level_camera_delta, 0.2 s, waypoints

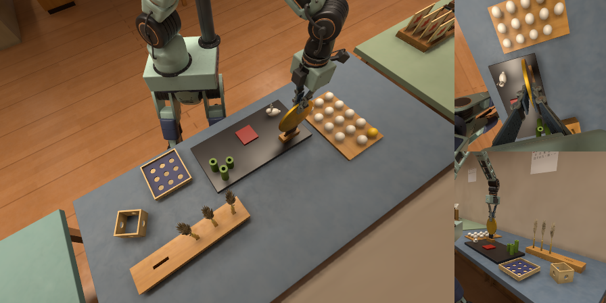R 187 569 459, 0 100 1, 52 1 -85, 7. Base. Camera 772, -7 88 47, 100 8 0

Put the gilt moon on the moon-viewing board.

R500506500499499500493 B500500500
